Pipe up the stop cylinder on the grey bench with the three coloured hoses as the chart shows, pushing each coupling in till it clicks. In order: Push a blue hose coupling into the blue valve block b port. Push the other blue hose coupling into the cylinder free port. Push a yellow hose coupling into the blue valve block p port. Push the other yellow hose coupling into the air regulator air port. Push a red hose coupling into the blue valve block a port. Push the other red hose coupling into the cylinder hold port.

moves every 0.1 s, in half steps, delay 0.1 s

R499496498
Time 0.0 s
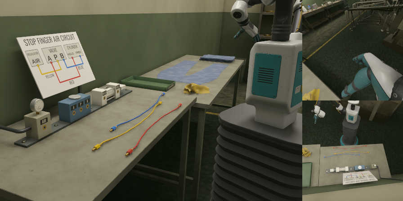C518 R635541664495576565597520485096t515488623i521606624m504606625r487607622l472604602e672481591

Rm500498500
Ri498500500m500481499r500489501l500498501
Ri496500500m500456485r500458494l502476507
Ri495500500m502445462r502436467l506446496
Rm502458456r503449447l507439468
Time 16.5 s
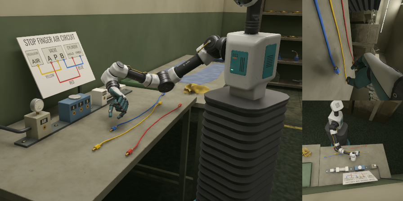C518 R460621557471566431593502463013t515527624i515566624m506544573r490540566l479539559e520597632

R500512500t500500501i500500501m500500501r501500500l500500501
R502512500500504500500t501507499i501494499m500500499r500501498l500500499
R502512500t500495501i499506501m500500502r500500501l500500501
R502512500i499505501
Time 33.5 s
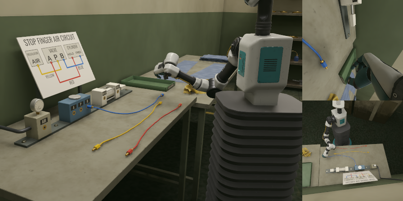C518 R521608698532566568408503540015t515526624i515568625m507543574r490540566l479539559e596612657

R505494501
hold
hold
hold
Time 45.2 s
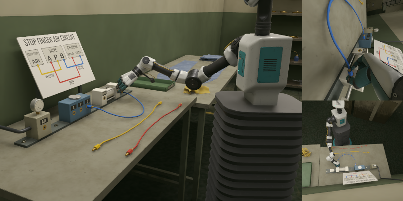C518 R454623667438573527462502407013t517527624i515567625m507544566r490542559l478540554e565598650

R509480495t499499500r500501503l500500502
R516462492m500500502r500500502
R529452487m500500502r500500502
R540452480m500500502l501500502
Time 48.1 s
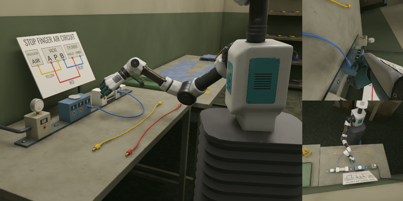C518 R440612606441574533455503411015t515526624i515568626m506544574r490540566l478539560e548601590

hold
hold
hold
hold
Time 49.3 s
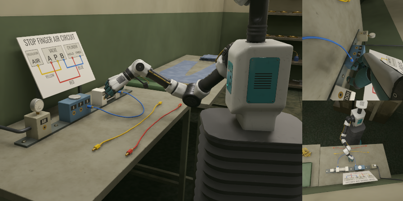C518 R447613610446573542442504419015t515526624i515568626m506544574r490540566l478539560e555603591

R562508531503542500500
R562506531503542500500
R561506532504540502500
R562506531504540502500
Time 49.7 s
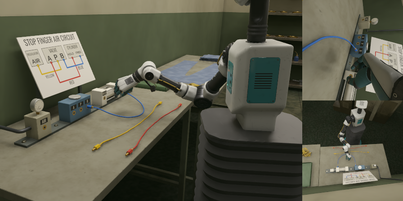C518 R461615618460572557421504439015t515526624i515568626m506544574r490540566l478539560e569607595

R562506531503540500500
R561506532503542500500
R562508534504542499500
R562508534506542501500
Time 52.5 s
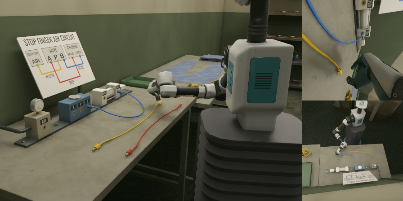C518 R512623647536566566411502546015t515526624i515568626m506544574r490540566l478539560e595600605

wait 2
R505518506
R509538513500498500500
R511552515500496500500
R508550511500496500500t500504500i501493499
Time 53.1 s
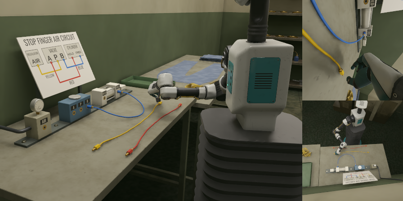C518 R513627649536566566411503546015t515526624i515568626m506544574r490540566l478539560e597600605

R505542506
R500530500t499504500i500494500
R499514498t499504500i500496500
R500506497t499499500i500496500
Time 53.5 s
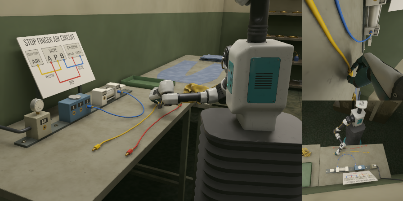C518 R514636651535565567410502545008t515529624i516561625m506544574r490540566l478539560e598603601

Rt501503499i501497499
Rt502510497i502490496m500500497r500500498l501501498
Rt502517495i503484494r500500497
Rt502517494i503482493m500500497l501501497
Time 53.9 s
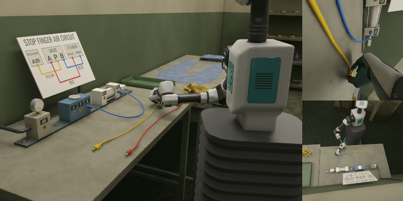C518 R514636651535565568410502544007t515531624i516560625m506544574r490540566l478539559e598604601

Rt502516495m500500497r500500497
R502490496m500500497r500500497l500500498
R502464496m500500497l500500498
R489434488499494498500m500500497r500500497l500500498
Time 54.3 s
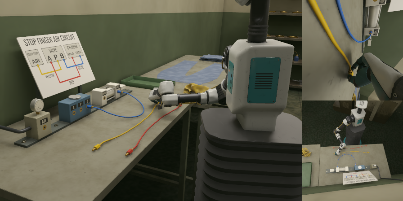C518 R514636651535565567410502544005t515532624i516559625m506544570r490540562l479540556e598603601

R472418471499484498500t500514496i503486495m500500497l500501498
R455430452497474500500t499509497i502491497m500500497r500501497l500501498
R439458438497466500500t499506498i501494498m500500497r500501497l500501498
R430484432497460500500m500500497l500501498
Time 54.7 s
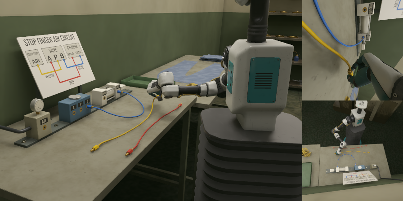C518 R509622646528566570406503535005t516532624i517559625m507544566r490540559l478541553e597596607

R426492430497458500500t499508498i500493498m500501498r500501498l500501498
R426490430498458501500t500510497i501491497
R429490433498460501500t500512497i502489497r500502499
R429492433499460498500t500514496i502487496
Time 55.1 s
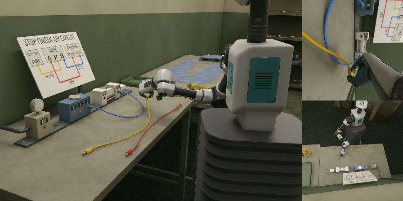C518 R494620633508567574400504507006t516531624i516559625m507545563r490542556l478542551e589609596

R428492432499458498500t501515496i503486495
R429492430497458500500t501517495i503484494
R430490432497458500500m500500499
R429490433497458500500t501518494i502483493
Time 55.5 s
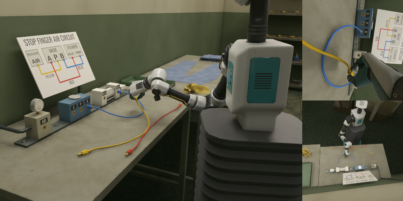C518 R478619619488568572402505479005t516532624i517558625m507545563r490543556l478542551e578616585

R429490433497458500500
R430492435497458500500
R429490433496458501500
R429490433496458501500
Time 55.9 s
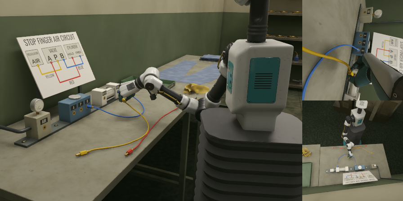C518 R463618606468569565413505452005t515532624i517558625m507545562r490543556l478542551e567618576

R430490435497458500500
R430490435497460500500
R430490435497460500500
R430490435497458500500
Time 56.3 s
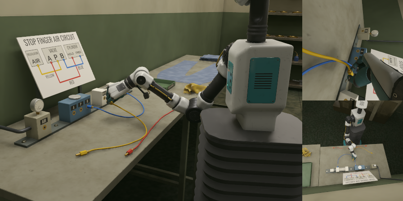C518 R447617592452571552430504429005t515532624i517558625m507545562r490543556l478542551e554616569

R432490438497460500500
R441490447497466500500
R458492459497474500500
R475494473498484501500
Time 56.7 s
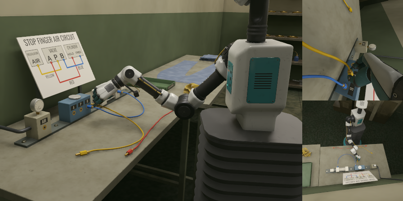C518 R433616580440572536452503412005t515532624i517558625m507545562r490543556l478542551e541609564

R489494485498492501500t502516495i502485494
R498496494t502511497i501490497
Rt501508498i500493498
hold
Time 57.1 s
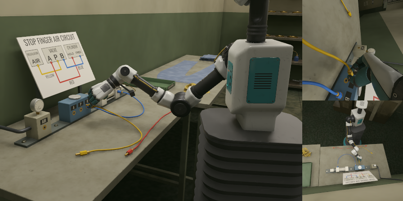C518 R429615576437572530459502409005t516532624i516558625m507545562r490543556l478542551e537607564

hold
hold
hold
hold
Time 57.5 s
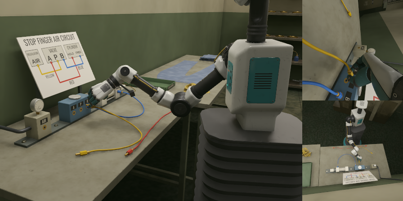C518 R429615576438572530459502409006t516531624i516559625m507545562r490543556l478542551e537607564

hold
R504496499
hold
hold
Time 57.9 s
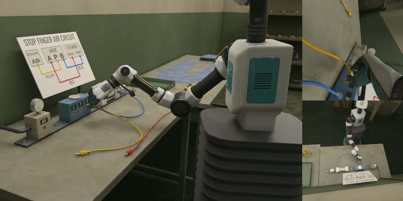C518 R429615576438572530459502409006t516531624i516559625m507545562r490543556l478542551e537607564

hold
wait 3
R495508504
R487522509500498497500
R481532514499498496500
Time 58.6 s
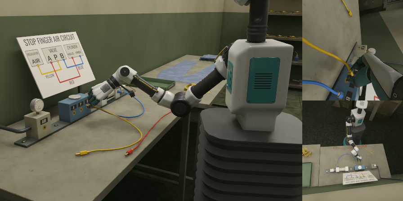C518 R428617577438572530459502409006t516531624i516559625m507545562r490543556l478542551e537607564

R479528515498498497500
R481522511
R483508510t499508498m500500501
R486500505
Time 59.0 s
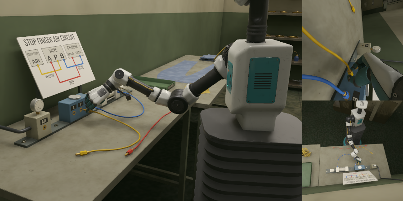C518 R424623580439574528460502408006t516531624i516559625m507545562r490543556l478542551e534604565

R488496504502500499500
R491496502
R492496503500500500500
R494496502
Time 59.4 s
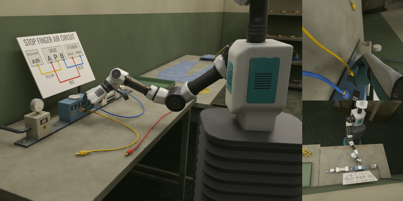C518 R421624581439574529460503408006t515531624i516559625m507545563r490543556l478542551e531601565

R494494502
R496496501
R497496500
hold
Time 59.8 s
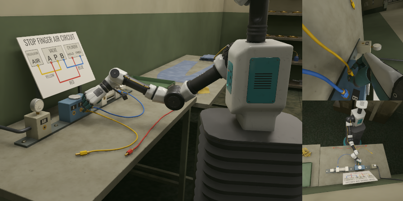C518 R420624582439574528460502408006t516531624i516558625m507545563r490543556l478542551e530599565

Rt500510497i502490497
R500496500t500512496i502488496
Rt500514496i502487495
Rt500515495i502485494
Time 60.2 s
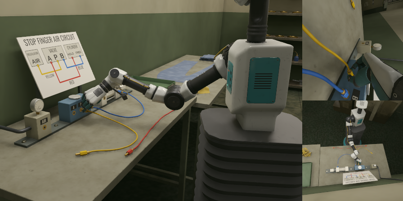C518 R420624582439574528460502408005t516532624i516558625m507545563r490543556l478542551e530599565

R500494500t500518494i503483493
R498494501
R498494501
R496494501
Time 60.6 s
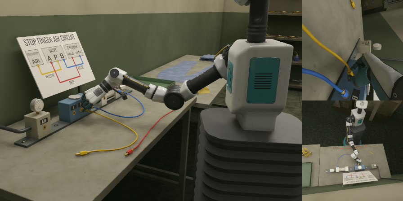C518 R420623582439574528460502408005t516532624i516557625m507545563r490543556l478542551e530599565

R494496502
R494496502
R497496502
hold
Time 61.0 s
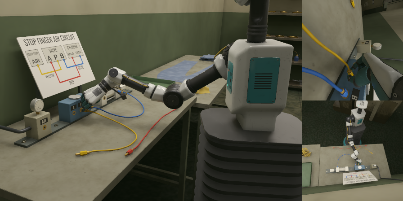C518 R419623582439574528460502408005t516532624i516557625m507545563r490543556l478542551e529598565

hold
R500496500t501523492i504480492
Rt503534484i507469483r500500501l501500501
Rt503535483i505467481r499500500
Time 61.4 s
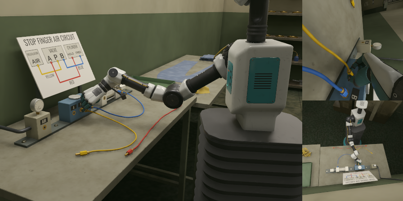C518 R418623583439574529460503408004t517533624i522557625m507545563r490543556l478542551e528597565

R499498498t502536482i501465479
R494496502500496500500t504537481i506463478l500500499
R494494505
R492494506500500500500
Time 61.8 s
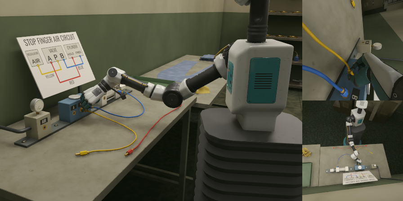C518 R418624583439575527461502408003t516534624i517557625m507545563r489543556l478542551e528597566

R489494505500504497500
R486494505500506500500
R485494506502504503500
R486498508503502508500
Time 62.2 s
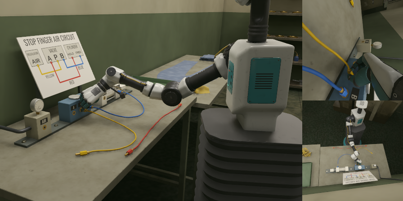C518 R417623583441575528459502409003t517534624i517558625m507545563r489543556l478542551e526595565

R489496508503498508500
R485496511502498503500
R484494512502500499500
hold
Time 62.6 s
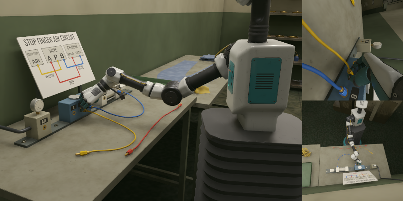C518 R416623584439574528461503408003t518534624i517558625m507545563r489543556l478542551e526594566

R485496511501500502500
R485496511
hold
hold
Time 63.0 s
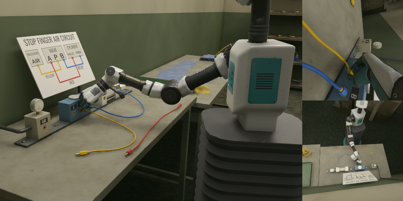C518 R416623584440575527461503408003t518534624i517558625m507545563r489543556l478542551e525593566

R495496504
R503494498
R505494494501502502500
Rt504537480m500500499
hold
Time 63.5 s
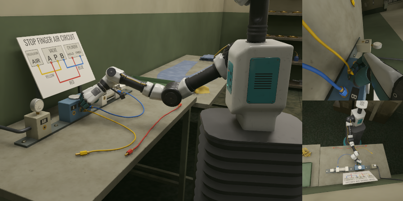C518 R417623583439574528461503408003t516534624i517558625m507545563r489543556l478542551e527595566

Rt503529487i505471485
R500494497t501510497i502489496m500500501
Rt500499500i500501500m500500501
Rt500497500i500503500
Rt499496500i499505500
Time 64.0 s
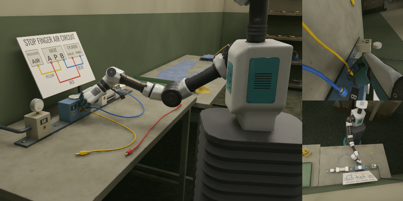C518 R417623583439574528460503408005t517532624i517558625m507545563r489543556l478542551e527596565

Rt499495500i499507500m500499505r500500503l500498504
Rm500500505r500499504l500499503
Rt499498500i499503500m500499504r500498507l501498506
R505494496t499499500i499502500m500498505r500499504
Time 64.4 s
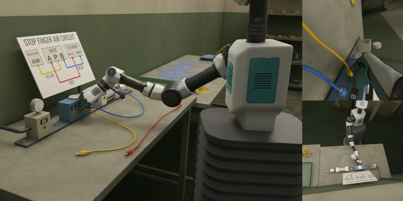C518 R417623583439574529460503408013t516527624i516565625m507544567r490542558l478540553e527595565

R509480496r500501503l500500503
R515462494m500499504r500500502l500500502
R528452487r500500502
R539452482m499501502l501499502
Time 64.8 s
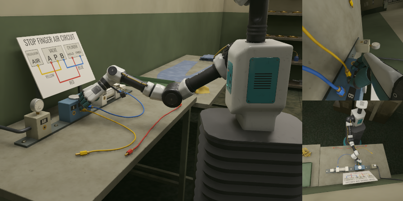C518 R418620583439574529460503408014t515526624i515568625m507542572r490542563l478540557e528596566

R539462482r500500501
R529474486r500499501
R517486493
R508490497r500499501
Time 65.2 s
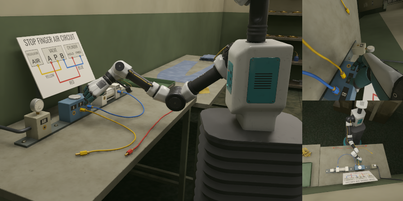C518 R425613580439574529460503408015t515526624i515568625m506543573r490541565l479539559e532601566

R503494498
hold
hold
B500501504
B502503516
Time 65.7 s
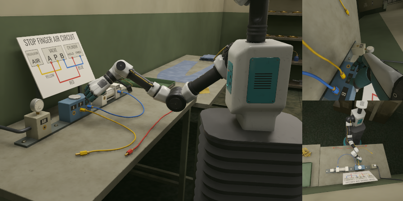C518 R426612580439574529460503408015t515526624i515568625m506543573r490540566l479539559e532601566

B504507533
B505510549
B506513561
B507515568
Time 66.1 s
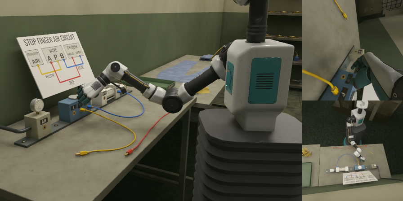C518 R418612563437574523468503405015t515526624i515568625m506543573r490540566l479539559e525601558

B507515568
B506513564
B505511556
B504509542
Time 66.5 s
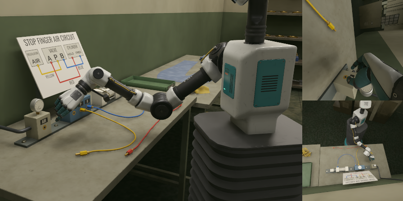C518 R405612522434574511487503401015t515526624i515568625m506543573r490540566l479539559e512601539

B503506525
hold
hold
hold
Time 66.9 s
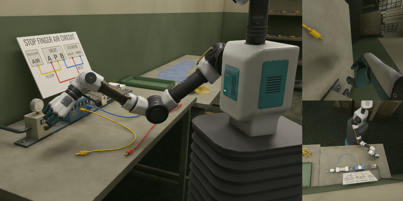C518 R402612504433574505495503400015t515526624i515568625m506543573r490540566l479539559e507601530

hold
hold
hold
hold
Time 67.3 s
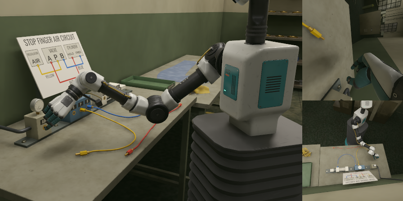C518 R402612505433574505495503400015t515526624i515568625m506543573r490540566l479539559e507601530

hold
R526502497501492502500
R550510492499484504500
R576520489498474507500
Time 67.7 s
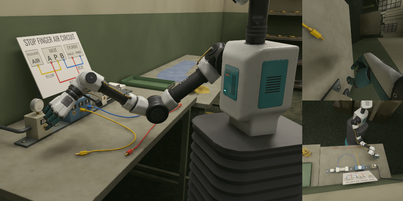C518 R404612504433574504497503400015t515526624i515568625m506543573r490540566l479539559e508602530

R590522487498468507500
R600526486498464509500
R600524485498464509500
R595524484498466509500
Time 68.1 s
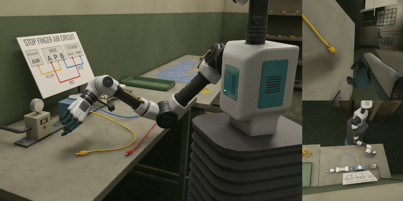C518 R420617502429570490517502401015t515526624i515568625m506543573r490540566l479539559e520612540

R589524485498468507500
R570518489497474505500
R547512491499480502500
R526504495
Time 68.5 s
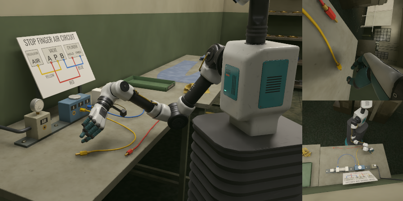C518 R438622499430566474537503407015t515526624i515568625m506543573r490540566l479539559e531616550

R513500496500496500500
R506498498500498500500
hold
hold
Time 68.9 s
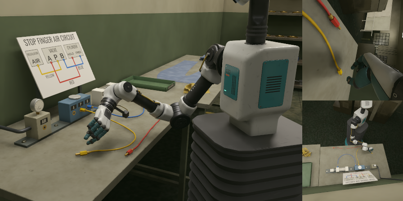C518 R441623498431566470542503409015t515526624i515568625m506543573r490540566l479539559e533617552

hold
hold
R493518491500502500500
R486540487500504500500
R484552486500504500500
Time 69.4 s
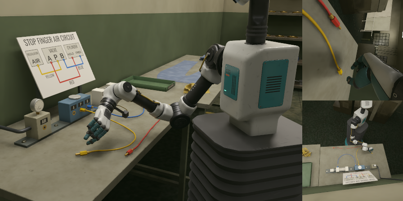C518 R440624498431566470542503409015t515526624i515568625m506543573r490540566l479539559e533617551

R487550489501504502500t500504500i500495500
R494542493
R501530498t500504500i500495500
R502514499t500504500i500495500
